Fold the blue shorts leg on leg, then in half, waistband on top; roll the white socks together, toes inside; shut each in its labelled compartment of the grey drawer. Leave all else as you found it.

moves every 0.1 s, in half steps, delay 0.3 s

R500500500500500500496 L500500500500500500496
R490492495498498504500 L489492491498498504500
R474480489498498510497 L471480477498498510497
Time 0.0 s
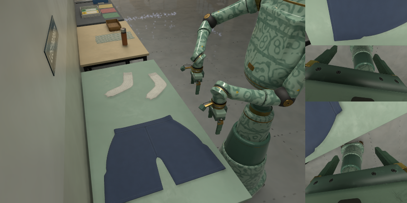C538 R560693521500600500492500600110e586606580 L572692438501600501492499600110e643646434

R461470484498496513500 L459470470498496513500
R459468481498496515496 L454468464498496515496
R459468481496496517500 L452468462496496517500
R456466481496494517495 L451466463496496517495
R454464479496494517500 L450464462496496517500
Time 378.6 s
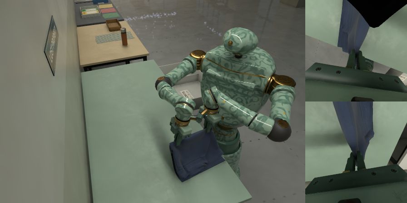C538 R522699414486598489545497411007e509661487 L563699434497600494454504589008e619655392

R508474485503500503500 L508476488501500501500
R508478488 L508476488501500501500
R506486495 L506486495
R501494499
hold
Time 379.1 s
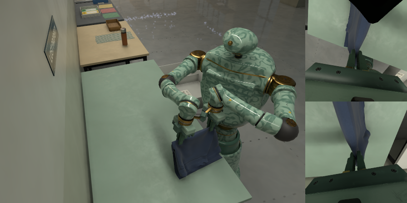C538 R523692410484598492545500411007e514655482 L564692431496600497454501589008e624652389

L500498500
R501498501
hold
hold
hold
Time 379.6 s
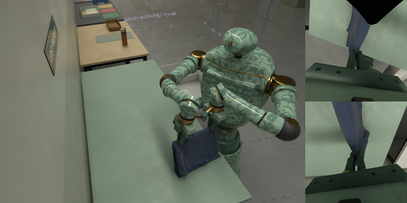C538 R524691409484598492545500411007e515654481 L565691430496600497454501589008e625651389

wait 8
R503488497 L503488500
R503478494 L504478499501500501500
R503474494 L503474497
R504474496 L503474497
R503474497 L501474499
R501474499500498500500 L503474497
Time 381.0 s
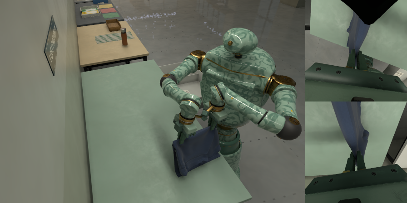C538 R524689408484598492545500411007e516652480 L565689429495600497454500589008e626649389

R501474499 L503472497
R501472499 L503472497
R500470500500502500500 L503472497501502499500e501488501
R500470503500504500500 L503470497501504499500
R498470507499504501500 L501470499500506500500
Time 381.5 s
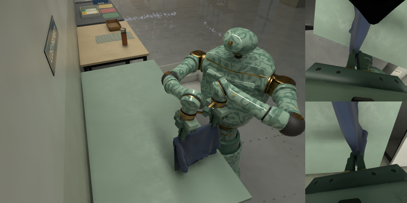C538 R525682407485599492546500411007e518648479 L566682428495600497454500589008e627643389

R497472508500506500500 L503470497500508500500
R495480510500512500500 L503480494500510500500
R494492511501514501500 L502492493500512500500
R494496514501516501500 L503498492500516500500
R493498517500518500500 L503498492500518500500
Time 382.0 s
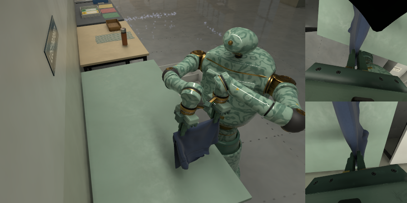C538 R524674408485599493543500410007e518642479 L566674427496600498459500591008e628639389

R495498518500518500500 L505498490500518500500
R493498519500518500500 L503498489500516500500
R495496518500516500500 L503498489500516500500
R496496517500518500500 L502496490500518500500
R496498517500518500500 L501496489500518500500
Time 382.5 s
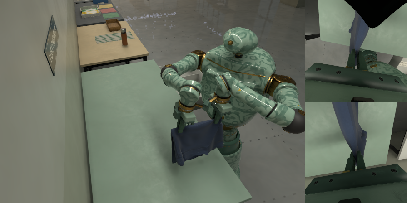C538 R523673411483599495529500404007e516639482 L567673425495600499471500596008e629640389

R496498517500518500500 L501498489499518501500
R496498517500518500500 L501498489499518501500
R495496518501518501500 L499498490500518500500e506500497
R498498518501518501500 L499498490500518500500e504496499
R498498518500518500500 L499496490500518500500e504498499
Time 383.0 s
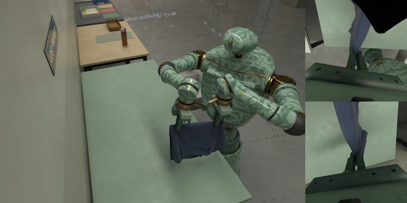C538 R521673416483599498511500401007e513636485 L567673421495600500489500599008e630642388

R498496518500518500500 L499496490500518500500e504498499
R499496517500518500500 L498498489500518500500e504498499
R500498518500518500500 L498498489500518500500e504498499
R500498518500518500500 L498498489500518500500e504498499
R499498517500518500500 L498498489500516500500e500500500
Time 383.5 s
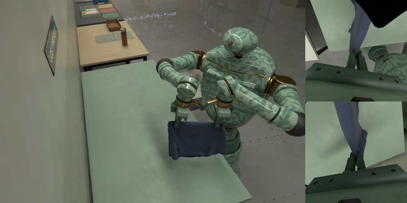C538 R520673420483599501495500400007e511633488 L566673418495600501505499600008e631642387

R502498517500518500500 L496498490500516500500
R502498517501518501500 L496498490499518501500
R501496516501516501500 L496496490499518501500
R502496517500516500500 L496496490500518500500e499494501
R502498517500518500500 L495498491499516499500e499494501
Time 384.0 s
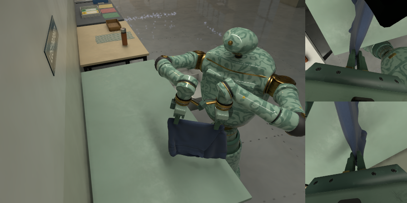C538 R521673425484599504477500403007e509630491 L565673414495600502524499597008e631643387

R502498517500518500500 L493498490499516499500e499494501
R503498516500516500500 L495498491500516500500e500500500
R502496514501516501500 L495496491499516501500e496502501
R504496513501516501500 L493498493500516500500e496504501
R505498514500516500500 L493498493500516500500e494498503
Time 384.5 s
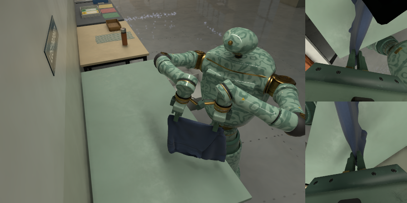C538 R521672429484599507461500408007e508627494 L563672411496600503539499592008e631643388

R505498514500516500500 L493496493500516500500e494496503
R504498513500514500500 L493496493499514501500e494494503
R504498513500514500500 L493498493499514501500e496500501
R504498513501514501500 L493498493500514500500e494498503
R505498512501514501500 L493498493500514500500e494498503
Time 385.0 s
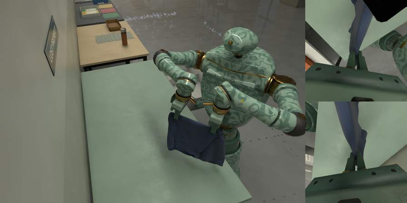C538 R522672433486599509447500415007e507624496 L561672409496600504553499585008e629643388

R506496513500514500500 L495496494500514500500
R505498512500514500500 L493496495499512499500
R501498507
R501498504 L500498500499502501500
hold
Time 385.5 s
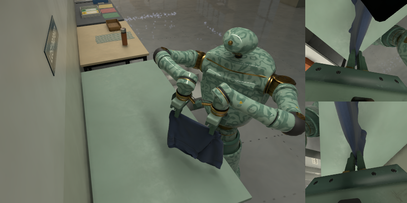C538 R523672436487599511436500423007e507622498 L559672407496600504564499577007e628643389

hold
L501498499
B498501499
B491504496
B482509491
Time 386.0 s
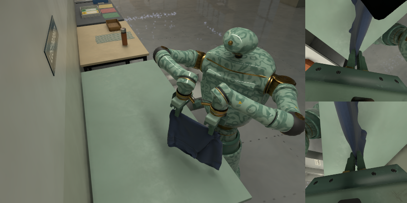C538 R524672437487599511434500425007e507621499 L558672406496600504567500575007e627643389

B472515485
B464520481
B458523478
B453525476
B451526475
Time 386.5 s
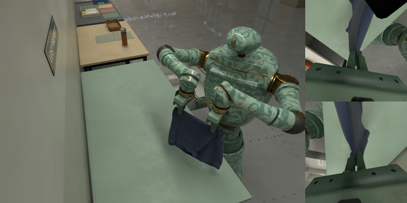C538 R528672441488599512432501426007e515621505 L561672410497600504568499573007e631643392

B452526475
B454525476
B458523479
B465519483
B473514486
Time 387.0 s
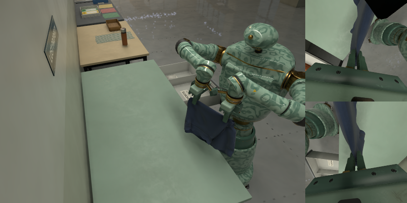C538 R551672461489599513425500433007e541621524 L581672426497600504575500566007e647643401

B483509491
B492503496
B493497496
B487491490
B477486483
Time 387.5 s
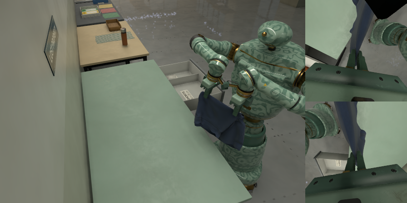C538 R566672472489599513422500438007e560621535 L594672435497600504579500562007e659643406

B468481478
B462477473
B457475469
B453473466
B452472466
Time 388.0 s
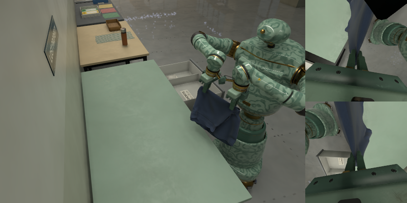C538 R567672484490599514419501441007e566621552 L594672447497600505581499558007e657643418

B454473467
B458475470
B463479474
B471483479
B480488485
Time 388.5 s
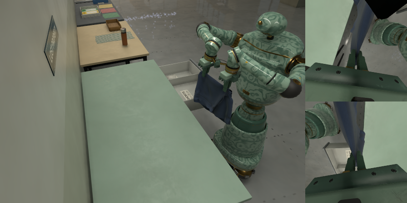C538 R574672526492599515412500452007e581621593 L596672485498600505588500548007e655643448

B489493492
B497495497
B500491498
B499483496
R500498508 B498474493
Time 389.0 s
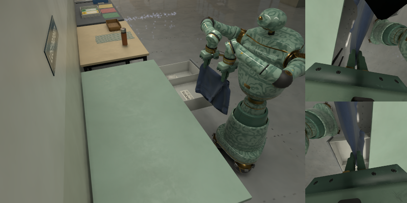C538 R581672551493599515409500459007e591621615 L600672509498600505591500541007e655643465

B498466491
B497459490
B496454488
B496450486
B496446486
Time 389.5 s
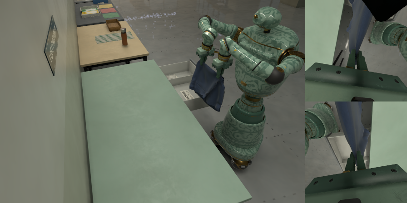C538 R577672565493599516408500461007e588621628 L594672522498600505592500539007e649643477

B496443485
B495443485
B495445486
B496448486
B496452487
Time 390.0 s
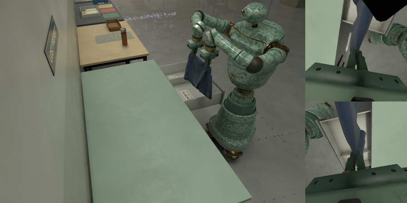C538 R566672599494599516406500466007e581621661 L582672555499600505594500534007e634643507

B496457489
B497463490
B498471492
B499479495
B499488497
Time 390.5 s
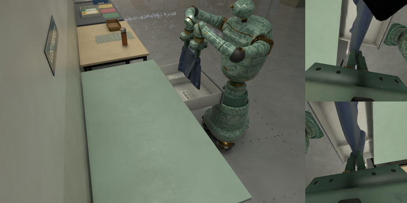C538 R559672630495599516405500470007e577621693 L572672586499600505596500529007e622643537

hold
hold
hold
hold
hold
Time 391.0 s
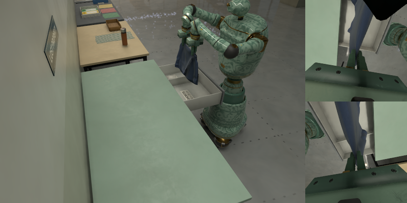C538 R556672644496599516404500472007e576622705 L569672600499600505596500527007e617643548

hold
hold
hold
R501498501 L501498501
hold
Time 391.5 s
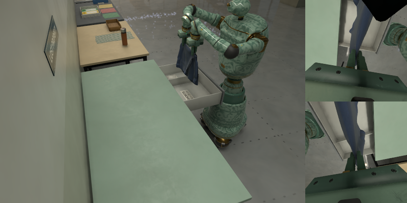C538 R556672644496599516404500472007e576621705 L569672600499600505596500527007e617643548

hold
hold
hold
hold
hold
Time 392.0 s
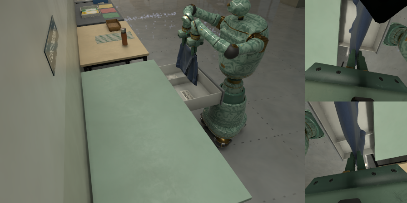C538 R556672644496599517404500472007e576621705 L569672600499600505596500527007e617643548

hold
hold
hold
hold
hold
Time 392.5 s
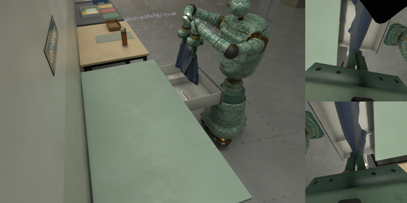C538 R556672644496599517404500472007e576621705 L569672600499600505596500527007e617643548

hold
hold
hold
hold
hold
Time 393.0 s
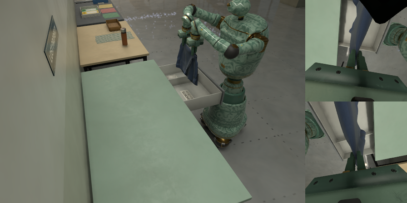C538 R556672644496599517404500472007e576621705 L569672600499600505596500527007e617643548

hold
hold
hold
hold
hold
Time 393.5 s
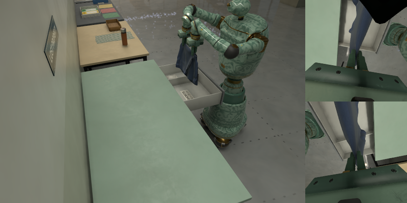C538 R556672644496599517404500472007e576621705 L569672600499600505596500527007e617643548

hold
hold
R496506501499500501500 L496506498
R489516499 L490514501
R484520501500500503500 L487518501500500503500
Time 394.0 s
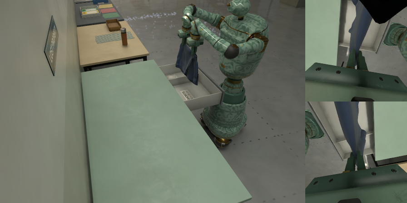C538 R556672644496599517404500472007e576621705 L569672600499600505596500527007e617643548

R484518501 L487518501
R489516499500500503500 L489518499500500503500
R489518499 L487520501497498503500
R486520499500500503500 L487520501
R484520501 L487520501500500503500
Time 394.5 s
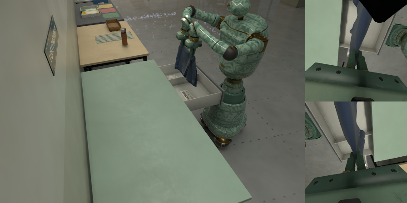C538 R554676644494599516404499472007e574625705 L566676600498600505596501527007e616647549

R487520498498500504500 L489520499
R490520498 L490520498498500504500
R489520499500500503500 L489520499
R486522499500500503500 L489522499500500503500
R487524498500500503500 L489524497500500503500
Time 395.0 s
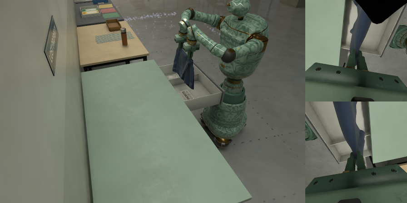C538 R549682643492598515404497472007e573630704 L562682600496600504596503528007e615652551

R489522497498500504500 L488522495498500504500e500530506
R490524495498500504500 L489522497498500504500
R490524498498500504500 L490524498498500504500
R490526498498500504500 L490526495498500504500
R490524495500500506500 L490526495498500504500
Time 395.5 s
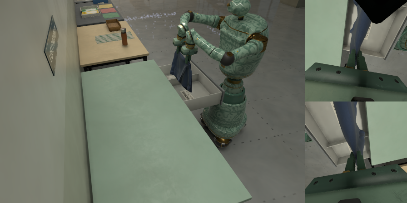C538 R545689642490598515404494472007e571635704 L558689599493600504596506528007e614658552

R490526495 L490526498498500504500
R490526498500500503500 L490526498498500504500
R490526498498500504500 L489526497498500504500
R489526497498500504500 L489526497498500504500
R489526497498500504500 L489526497
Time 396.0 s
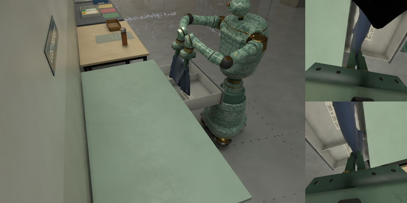C538 R542696641486598514404491472007e570640703 L555696598490599502595509528007e615665553

R486524496498500504500 L488526495500500503500
R483524496 L483524493498500504500
R482524495500500503500 L482524495498500504500
R481524493 L481524493
R481524493498500504500 L481524493500500503500
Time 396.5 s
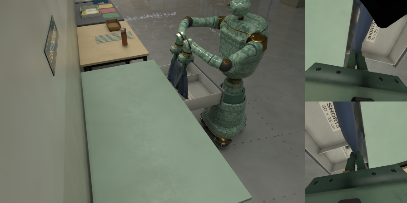C538 R538704640483598513405488472007e570646702 L551704597488599502595511528007e615671555

R485524495 L482524495498500504500
R486524496 L486524496498500504500e502524511
R490524498500500503500 L493524498
R499524499 L499524499500500503500
R508524500 L507524502
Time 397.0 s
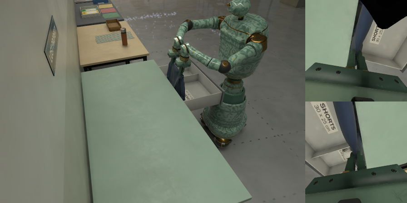C538 R533712639482597513405486472007e570652699 L546712595485599501595514528007e615676559

R515524505499500501500 L514524504
R519524507 L519524507
R519524507 L521524505
R519524507 L521522505
R522522507 L521520505
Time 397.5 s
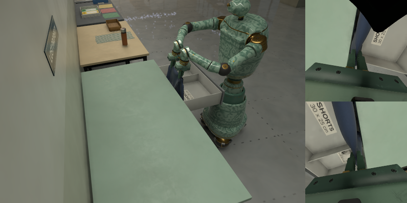C538 R533719639480597512405485472007e570656699 L546719595484599501595515528007e617682559

R522520507500502497500 L522520507500500497500
R522518507 L522520507
R522518507501500499500 L522518507500502497500
R524518508 L525518507
R524518508500500497500 L525518507501500499500
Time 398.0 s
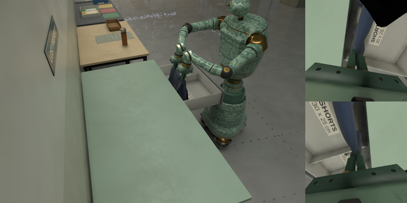C538 R539726640481597512405485472007e570659702 L551726597484599501595515529007e620686557

R524518505 L524518505
R522518507501500499500 L522518507500500497500
R522516507501500499500 L522518507
R521516505500500497500 L522518507500500497500
R521518505500500497500 L521518505
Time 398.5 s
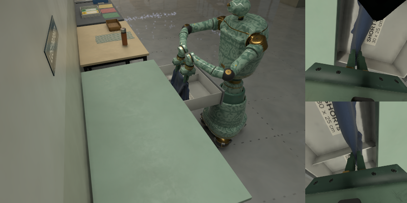C538 R545732642483598513405487472007e570662704 L558732599486599502595513528007e624690555

R519518507 L521516505501500499500
R521516508501500499500 L521516505500500497500
R521516505502500496500 L519516507500500497500
R519518507 L518518505
R518516505 L518518505501500499500
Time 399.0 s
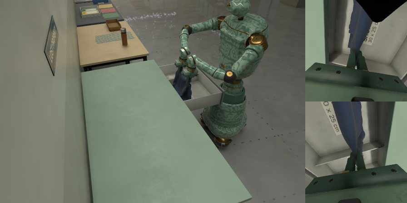C538 R550737644485598513405489472007e570665705 L563737600488599502595511528007e627693554

R518516505501500499500 L521516505500500497500
R519516507 L520514504500500497500
R518516505500502497500 L518516505
R518514505 L518516505501502499500
R515512505 L515512505
